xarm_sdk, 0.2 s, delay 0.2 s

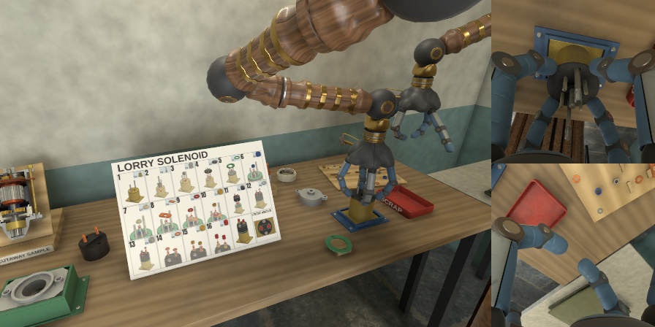R 504 -276 208, 0 0 -100, 2 -100 0, 26, tips 0 -23 163, 144 0 159, 0 22 163, -146 0 158. L 409 -28 94, 0 1 -100, 84 -54 0, 65, tips 0 41 178, 41 0 178, 0 -43 179, -43 0 179. Base. Camera -191 553 569, 86 -28 -43, -32 -95 -3
right.set_servo_cartesian([504.4, -276.3, 207.7, -179.9, 0.1, 1.3])
right.set_gripper_position(112)
right.move_thumb(0.0, -22.8, 163.2)
right.move_index(144.2, 0.1, 159.2)
right.move_middle(0.2, 22.5, 162.6)
right.move_ring(-145.8, 0.3, 157.6)
left.set_servo_cartesian([408.6, -28.1, 94.3, -179.7, -0.2, 57.1])
left.set_gripper_position(281)
left.move_thumb(0.0, 41.5, 178.1)
left.move_index(41.5, -0.1, 178.4)
left.move_middle(0.2, -42.6, 178.7)
left.move_ring(-42.8, -0.2, 178.6)
base.move(0.0, 0.0, 0.0)

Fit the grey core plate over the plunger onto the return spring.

right.set_gripper_position(113)
right.move_thumb(0.0, -22.8, 163.1)
right.move_index(145.9, 0.1, 157.6)
right.move_middle(0.2, 22.6, 162.5)
right.move_ring(-145.3, 0.3, 158.2)
left.set_servo_cartesian([408.6, -28.0, 92.4, -179.8, -0.2, 57.1])
left.set_gripper_position(217)
left.move_thumb(-1.0, 30.5, 174.1)
left.move_index(26.5, -0.1, 173.4)
left.move_middle(-0.9, -24.6, 172.6)
left.move_ring(-25.8, -0.2, 172.6)
base.move(0.0, -0.1, 0.0)
